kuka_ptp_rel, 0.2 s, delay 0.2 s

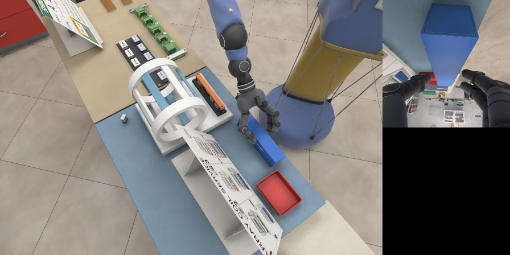R joints -46 103 31 123 -24 6 -7, 709 -350 72, 48 57 -67, -77 64 0, 66, tips 0 -45 176, 15 43 178, -15 43 178. Torso joints 612. Base. Camera 1131 -470 844, -41 -16 -90, -34 94 -1

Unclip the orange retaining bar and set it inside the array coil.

PTP_REL {A1 5.09, A2 -1.30, A3 0.77, A4 -0.04, A5 -11.57, A6 2.77, A7 0.30}
GRIP(66.4)
